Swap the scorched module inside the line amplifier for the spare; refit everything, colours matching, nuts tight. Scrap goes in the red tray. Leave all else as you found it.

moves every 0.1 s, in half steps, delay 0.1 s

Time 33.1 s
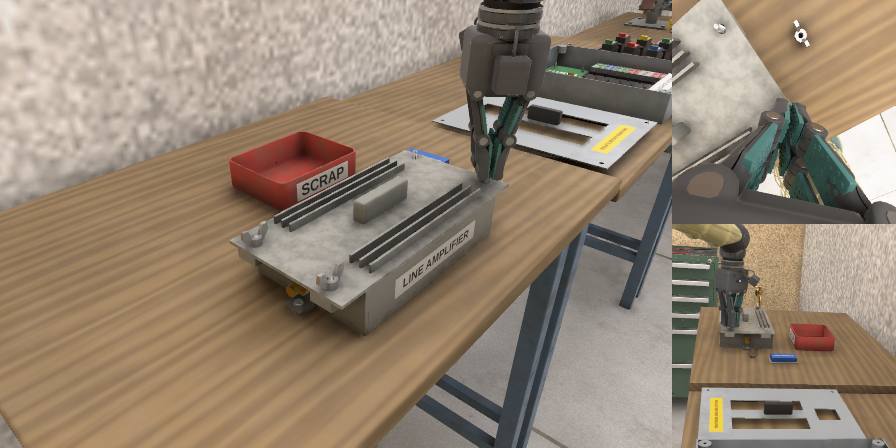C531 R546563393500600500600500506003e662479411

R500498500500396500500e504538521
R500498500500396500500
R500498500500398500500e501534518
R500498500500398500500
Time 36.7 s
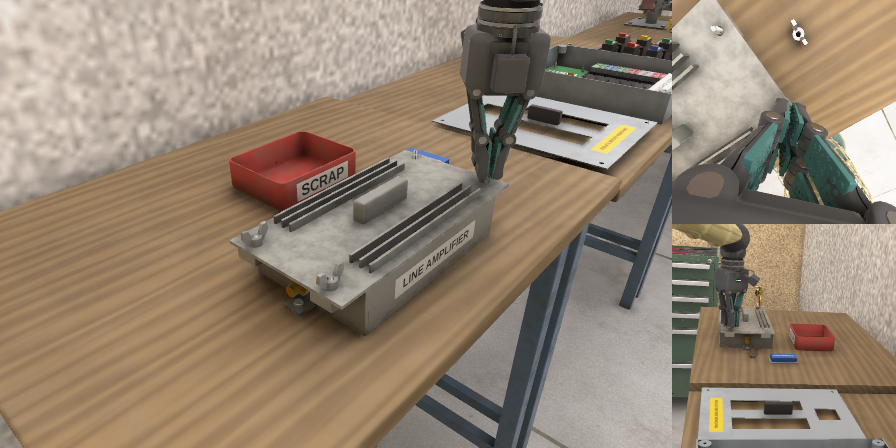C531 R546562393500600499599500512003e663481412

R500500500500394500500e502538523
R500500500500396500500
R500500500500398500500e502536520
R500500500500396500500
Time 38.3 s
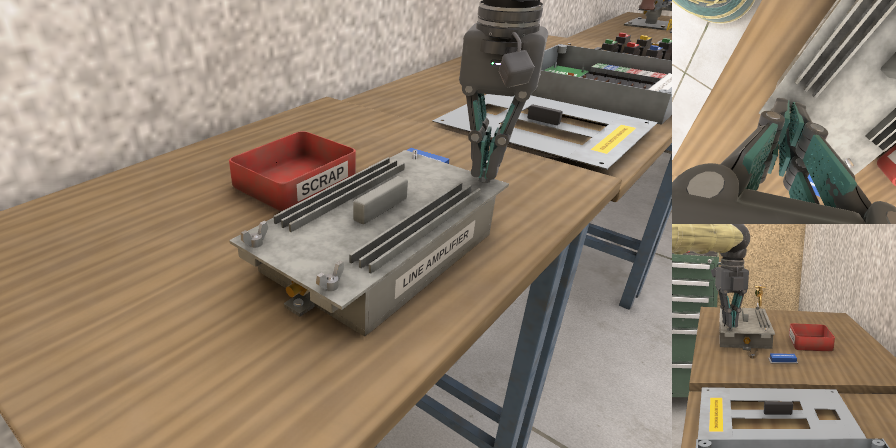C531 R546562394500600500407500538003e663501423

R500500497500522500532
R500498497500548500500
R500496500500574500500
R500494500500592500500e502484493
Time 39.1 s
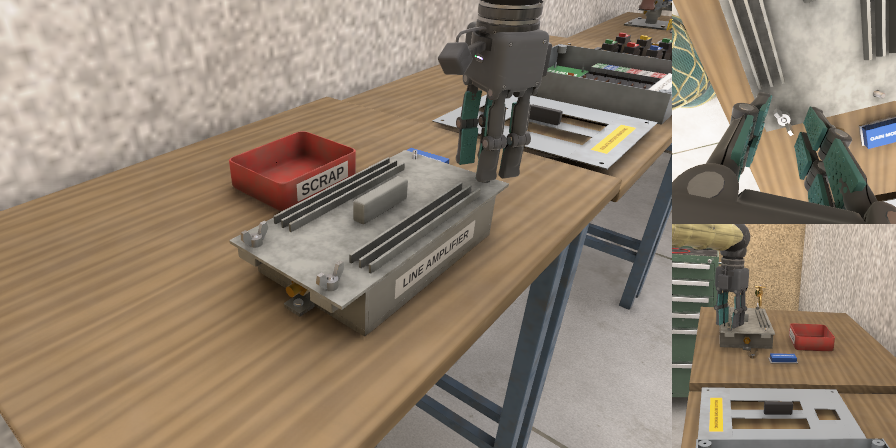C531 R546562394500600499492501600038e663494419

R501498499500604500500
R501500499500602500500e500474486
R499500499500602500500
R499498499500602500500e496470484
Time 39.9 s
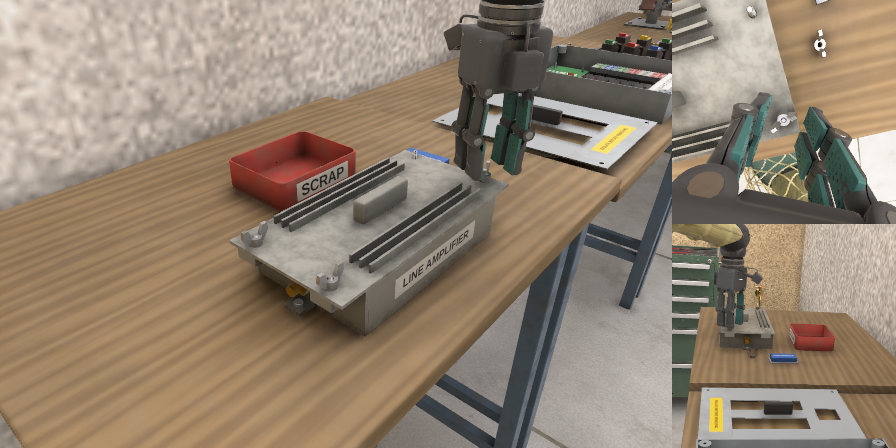C531 R546562394500600499600500507038e662480411

R500502497500580500500
R501504499500554500500e498482489
R500500500500510500500
R500500500500466500500
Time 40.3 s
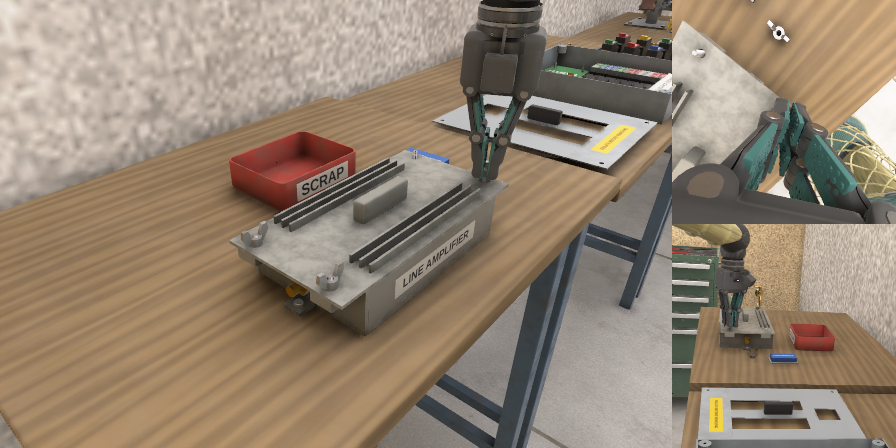C531 R546562393500600499595500469003e662476409

R500500500500428500500e505530520
R500500500500406500500e506542527
R500500500500398500500
R500500500500396500500e503538521
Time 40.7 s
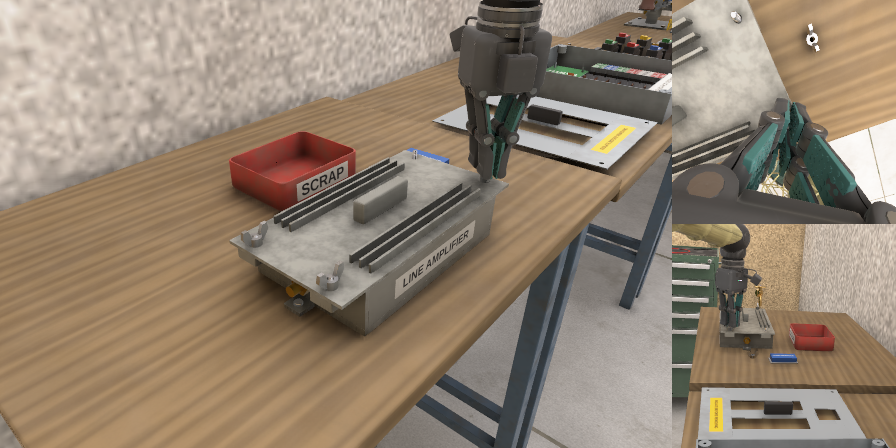C531 R546562393500600499597500522003e663481412

R500500500500396500500
R500500500500396500500e502534520
R500500500500396500500
R500500500500398500500e501530516
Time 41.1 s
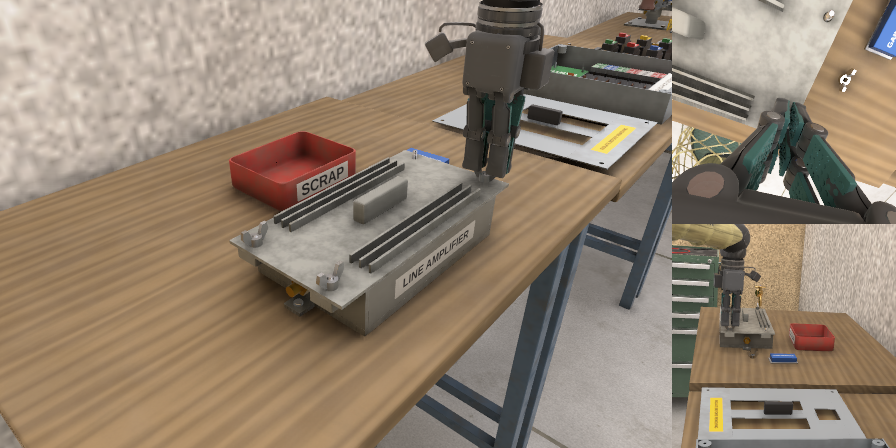C531 R546562394500600499544501590003e663490418

R500500500500396500500
R500500500500396500500e501528513
R500500500500398500500
R500500500500398500500e500524511
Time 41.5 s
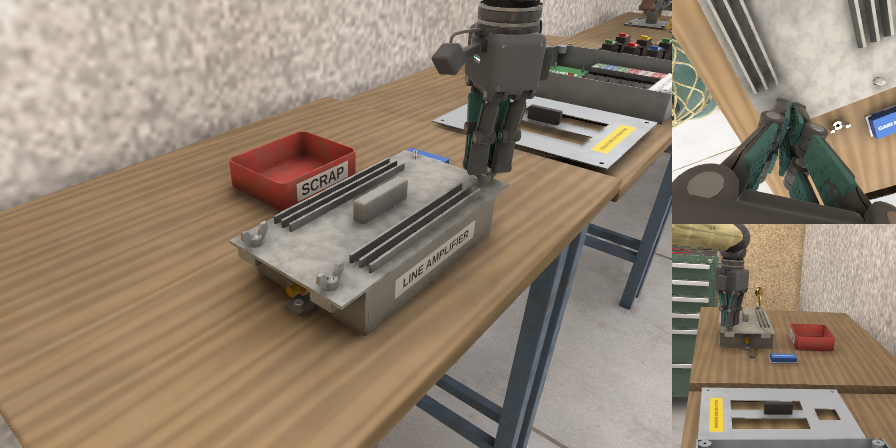C531 R546562394500600499467501595003e663496420

R500500500500398500500
R500500500500400500500
R501500499500418500500e500520508
R501500499500446500532
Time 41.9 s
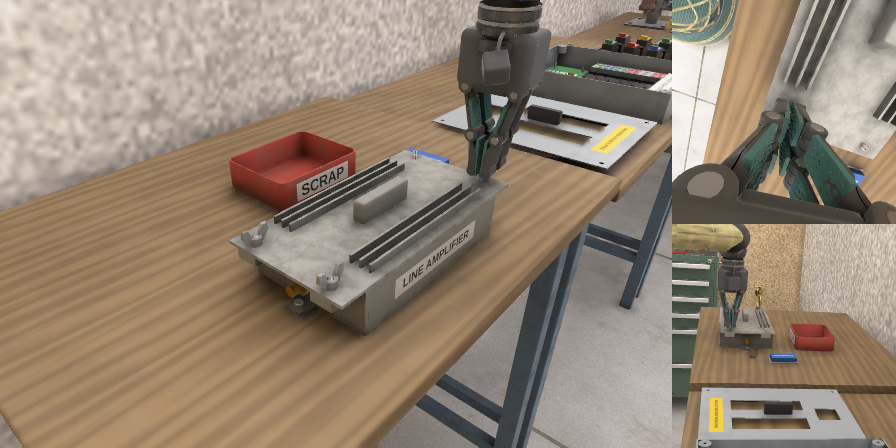C531 R546562394500600500414500550003e663500422

R501498499500490500500
R499498499500534500500
R499496499500570500500
R499494499500594500500e502484493
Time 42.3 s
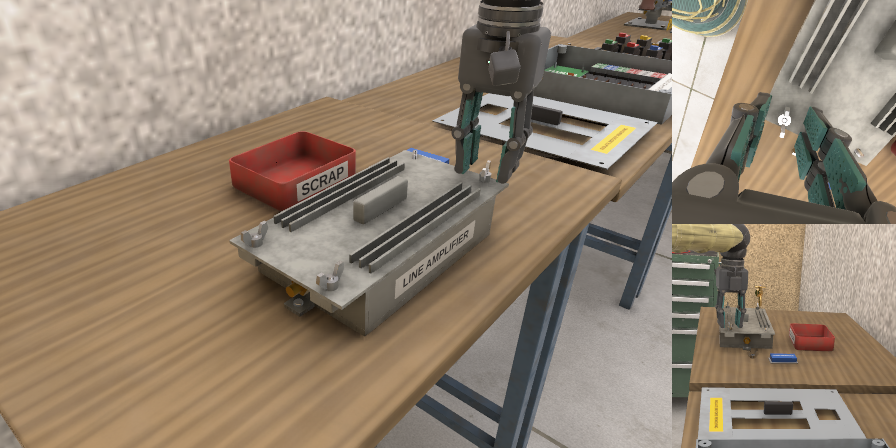C531 R546562394500600500425500566038e663499422

R500496497500602500500
R499498499500602500500
R499498499501602501500e502478490
R501498499501604501500
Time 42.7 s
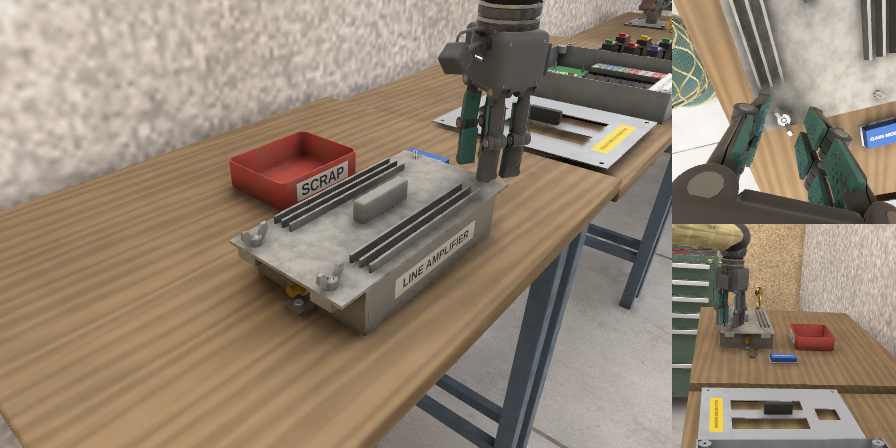C531 R546561394500600500483500598038e663495420

R501500499500604500500e499476487
R499500499500602500500
R499500499500602500500e498472486
R500498500500602500500
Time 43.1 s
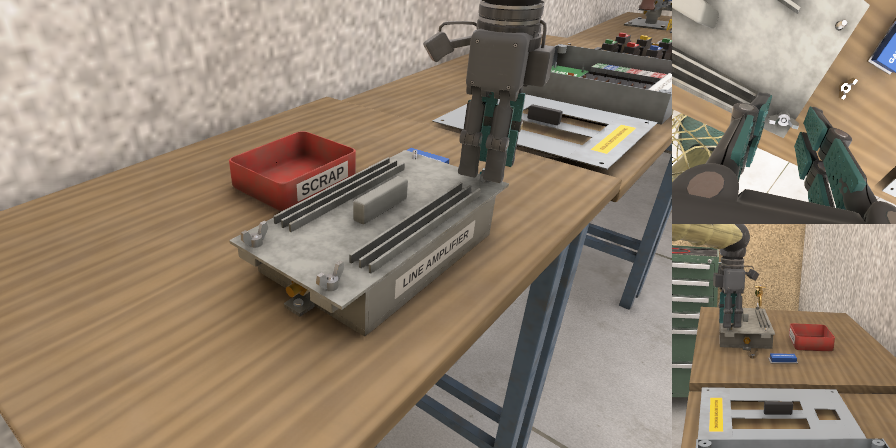C531 R546562393499600500557500582038e663490417

R500498500500604500500e498470483
R499498499500604500500
R501502499500602500500e496466479
R501502499500598500462
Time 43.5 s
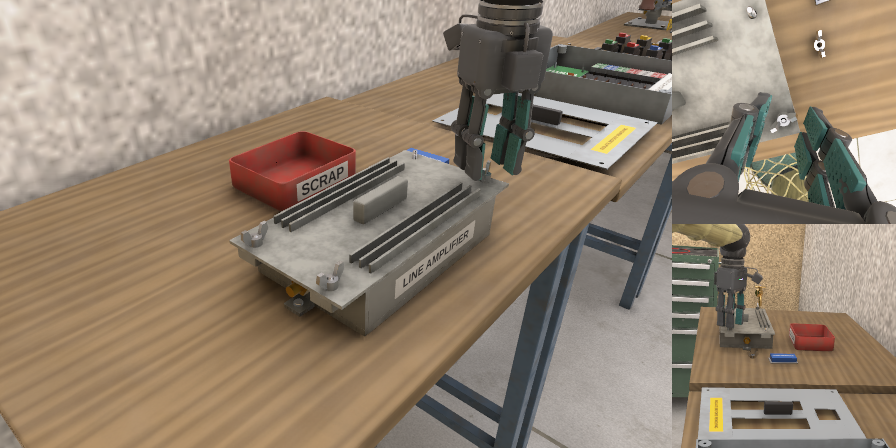C531 R546562394500600500600500508038e663481412

R500502500500582500500e496470481
R499502499500554500500
R499500499500510500500
R501500499500466500500e504516510
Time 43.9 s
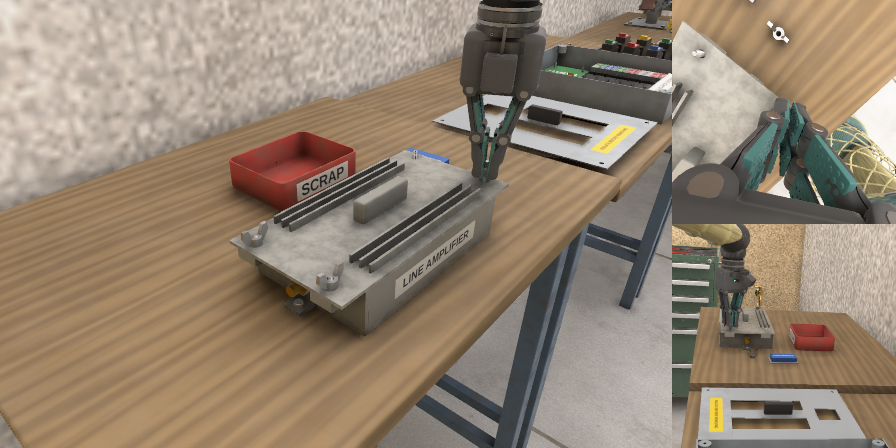C531 R546562394500600500595500469003e662476409

R501498499500428500500
R501498499500406500500e506538524
R501498499500398500500
R501498499500396500500e505540523
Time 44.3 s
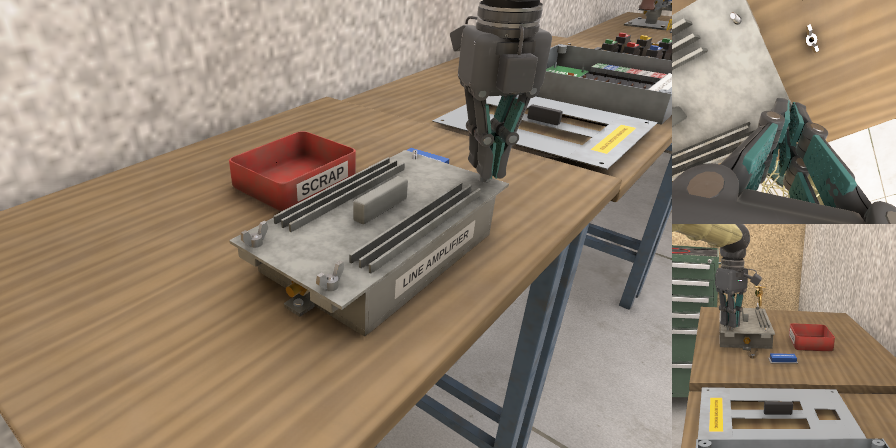C531 R546562394500600500595500532003e663483414

R500498497500396500500
R501498499500396500500e501534518
R501498499500396500500
R501498499500398500500e501530516
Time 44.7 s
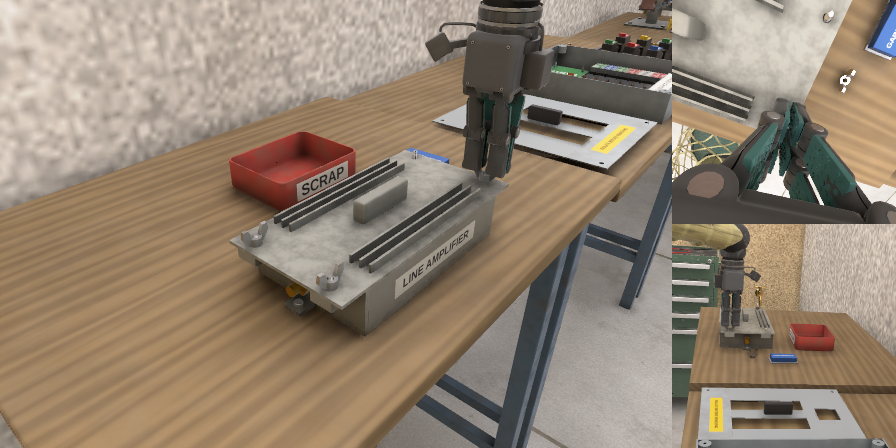C531 R546562394499600500544501590003e663490418

R501498499500396500500
R501498499500396500500e500528511
R501498499501396499500
R501498499500398500500e500524511
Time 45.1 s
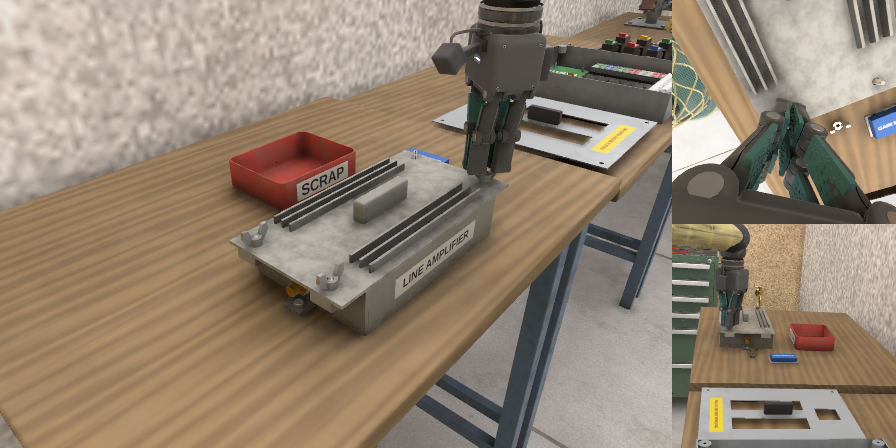C531 R546562394499600500468500595003e663496420

R501498499500398500500
R501498499501400499500e498522510
R501498499501418499500
R500498500500442500500
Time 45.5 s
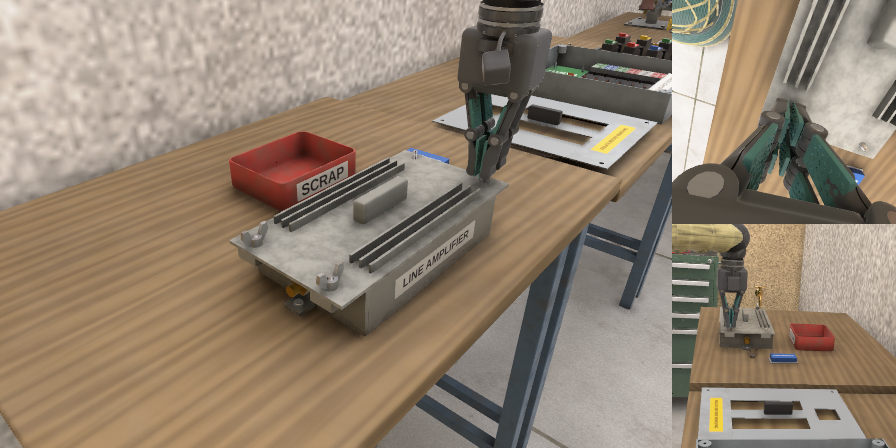C531 R546562394499600499414500551003e663501422

R500498500500468500500
hold
hold
R500498500500522500532
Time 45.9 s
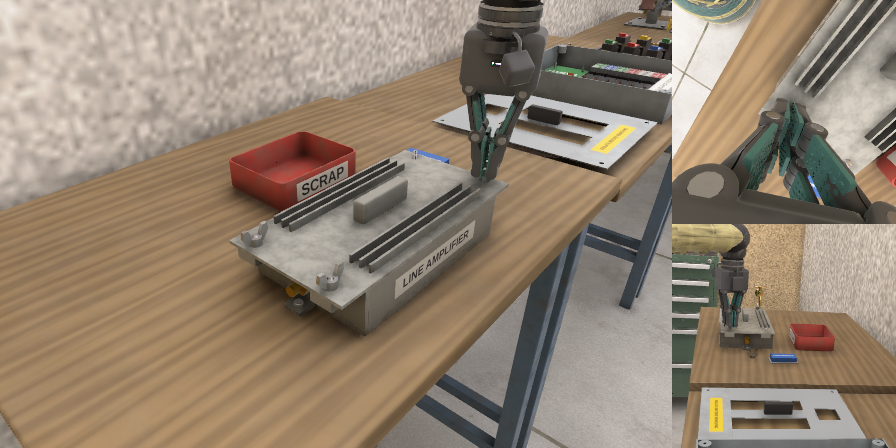C531 R546562394499600499407500538003e663501423

R500496500500546500500
R501496499500574500500e500486494
R500496497500594500500
R499496499500600500500e499480490
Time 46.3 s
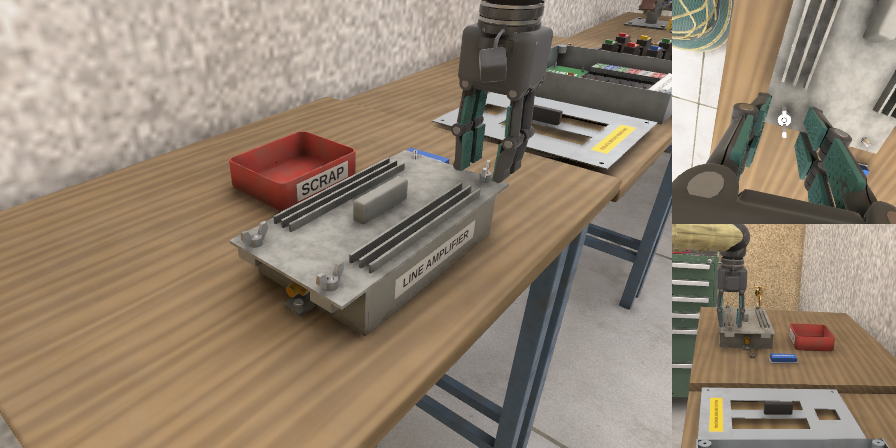C531 R546562394499600499432500573038e663499422

R499498499500602500500
R500500500500602500500e499478490
R500498500500604500500
R500500497500602500500e499476487
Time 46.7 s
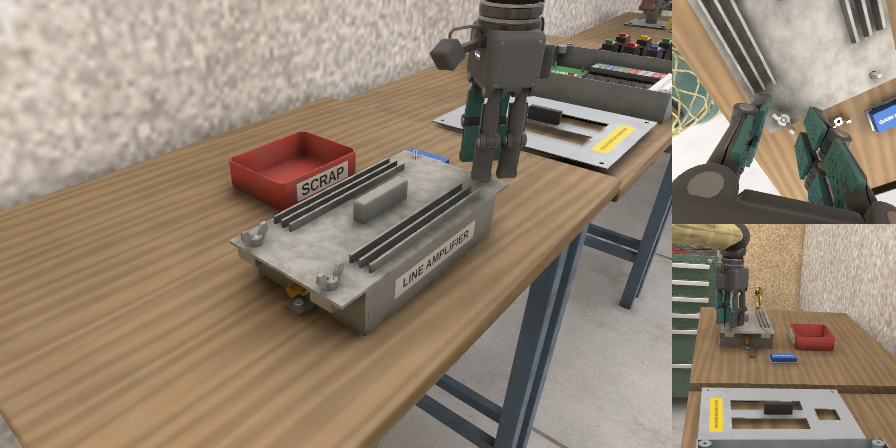C531 R546561394499600500512501599038e663493419

R500498497500604500500
R500498500500602500500e498472486
R500498500500604500500
R500500497500604500500e498470483
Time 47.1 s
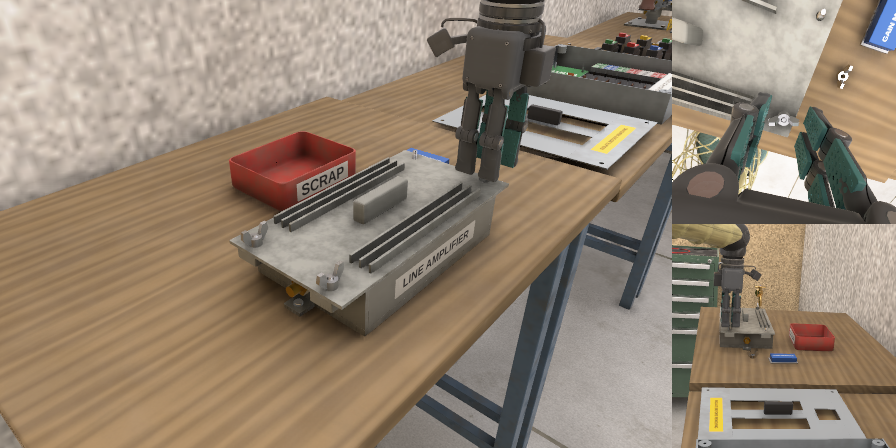C531 R546561394499600500573501569038e663488416

R500500497500602500500
R500500500500602500500e496466479
R499502499500600500462
R499502499500580500500e495470483
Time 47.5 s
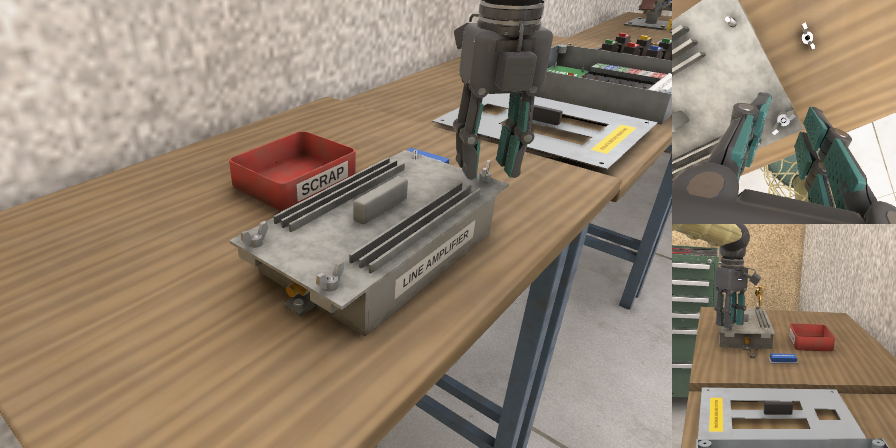C531 R546562393500600500599500489038e662478411

R500500500500554500500
R500500500500510500500
R499500499500466500500e504516510
R499500499500428500500
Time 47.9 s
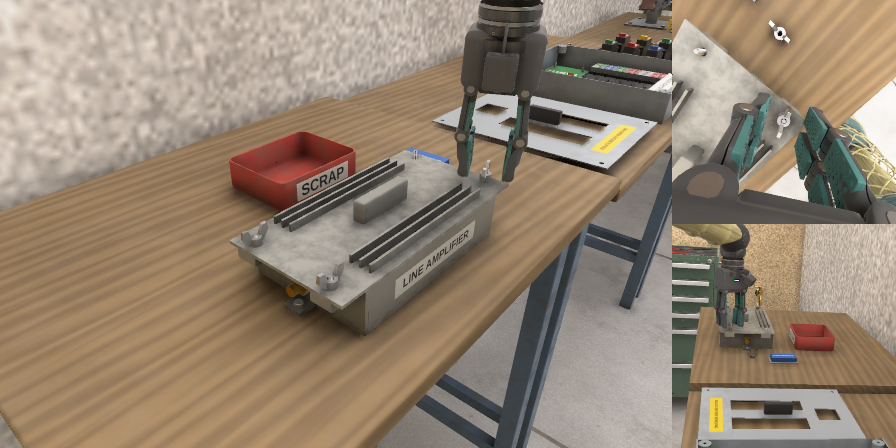C531 R546562393500600500598500478026e662478410

R500500500500406500500e506540524
R500500500500398500500
R500500500500396500500e504538521
R500500500500398500500
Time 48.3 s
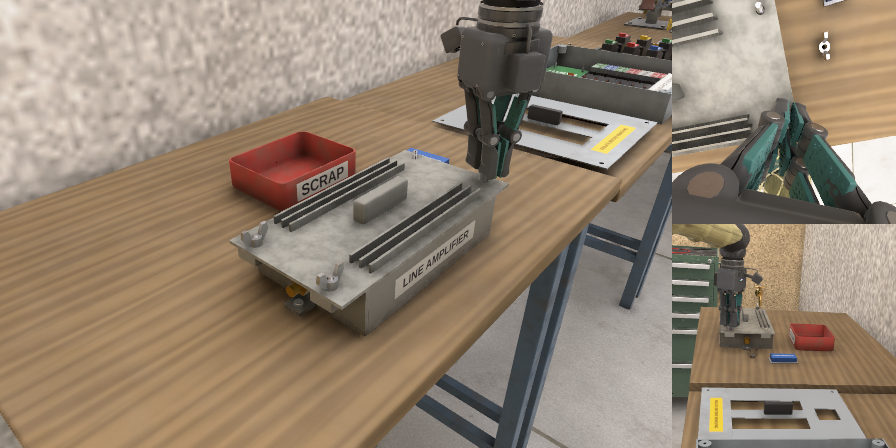C531 R546562393500600499587501550003e663486415

R500500500500396500500e501534518
R500500500500396500500
R499500499500398500500e501530516
R499500499500398500500
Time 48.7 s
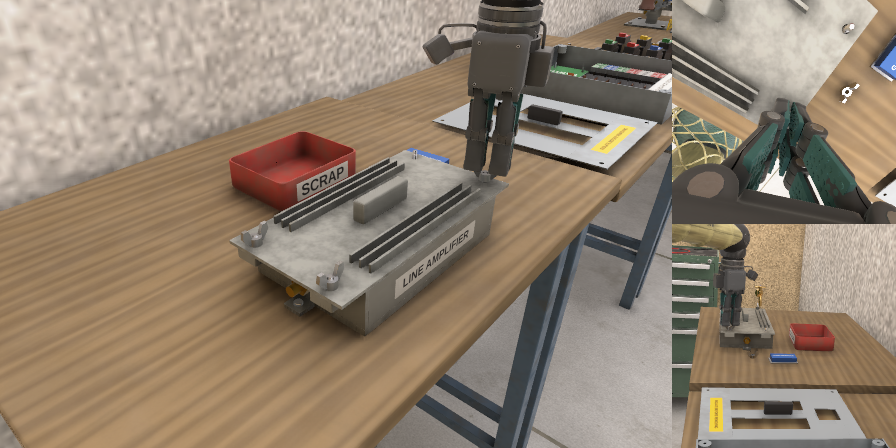C531 R546562394500600499535501594003e663491418

R499500499500396500500e500526514
R499500499500398500500
R499500499500398500500e500524511
R499500499500398500500
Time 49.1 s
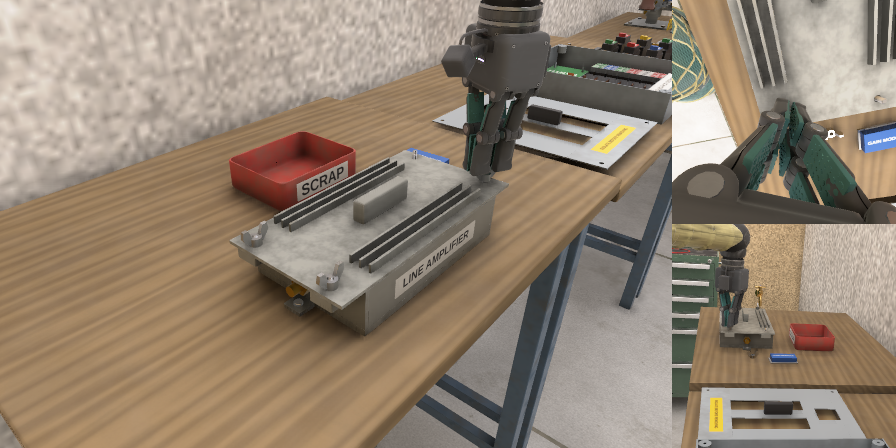C531 R546562394500600500450500587003e663497421

R500500497500400500500
R500500497500418500500e500518508
R500498497500446500532
R500498497500492500500
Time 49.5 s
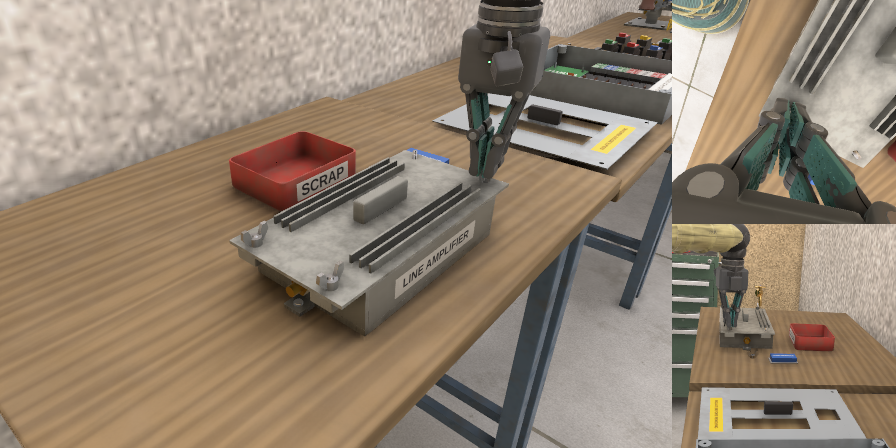C531 R546562394500600500411500546003e663500422

R500498497500534500500
R499496499500570500500
R500496500500592500500e502484493
R500496500500602500500
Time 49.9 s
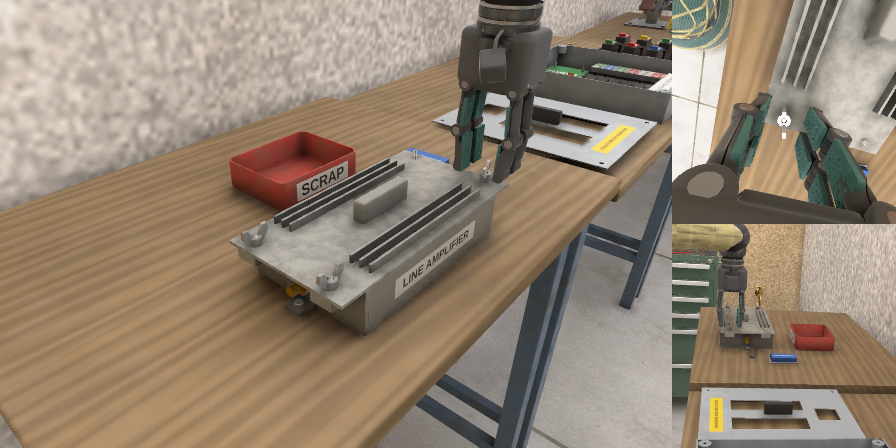C531 R546561394500600500438500579038e663498421

R500498500500604500500e502480490
R499498499500602500500
R500498497500602500500e500478489
R500498497500604500500
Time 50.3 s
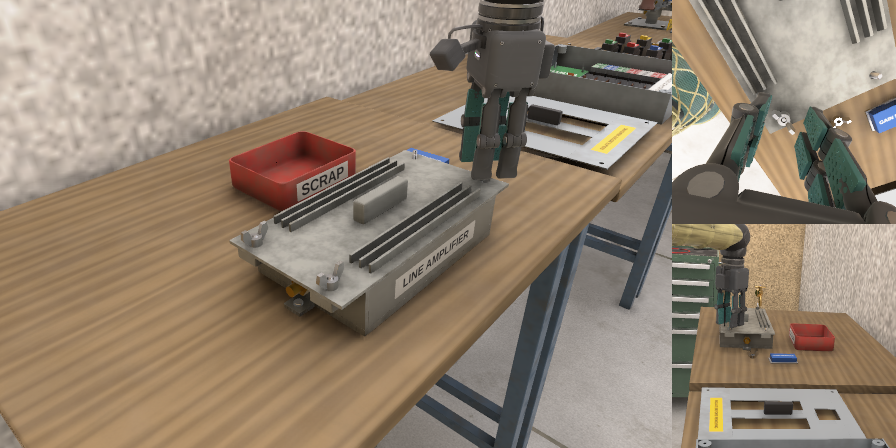C531 R546561394500600500512500599038e663493419

R499500499500604500500e499474487
R500500500500604500500
R500500500500602500500e500472486
R501498499500602500500
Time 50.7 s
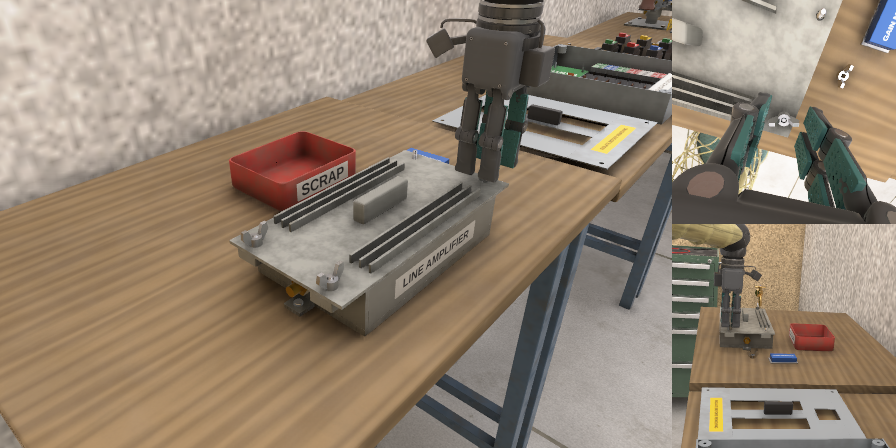C531 R546561394500600499579501562038e663487416

R499498499500604500500e498466480
R499500499500602500500
R499502499500598500462e496466479
R501502499501582499500
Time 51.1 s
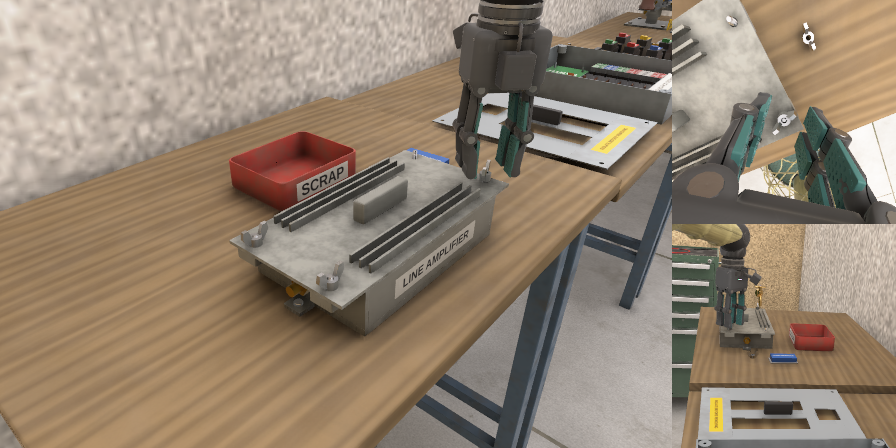C531 R546562393500600499600500498038e663481412

R501502499500556500500e496480487
R500500500500508500500
R501500499500464500500e502518511
R501500499500428500500
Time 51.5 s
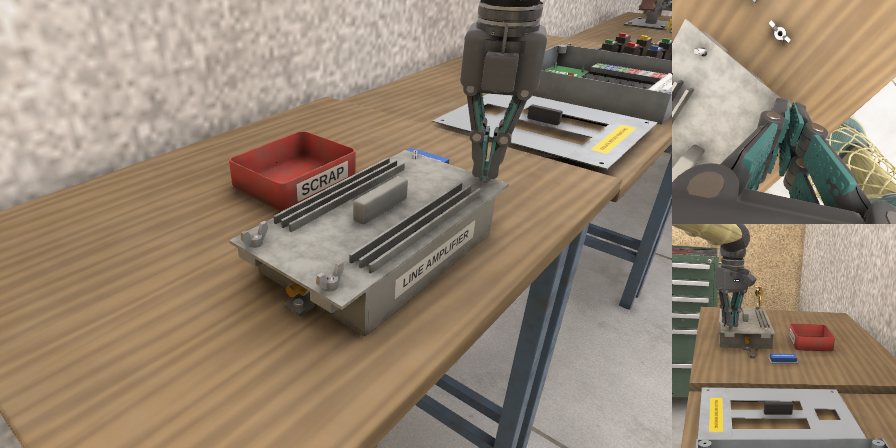C531 R546562393500600500596500473003e662476409

R501500499500406500500e506540524
R501500499500398500500
R501500499500396500500e502540523
R500500497500394500500
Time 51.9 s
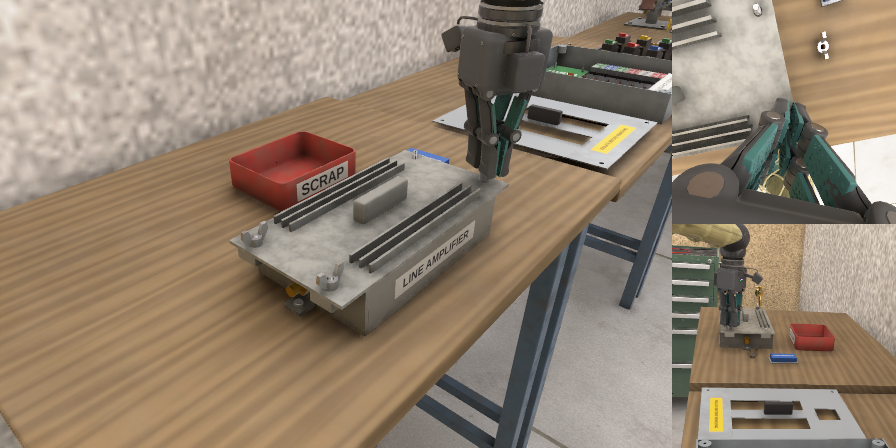C531 R546562393499600500587501549003e663486415

R501500499500394500500e501534518
R501500499500394500500
R501500499500396500500e501532516
R501500499500398500500
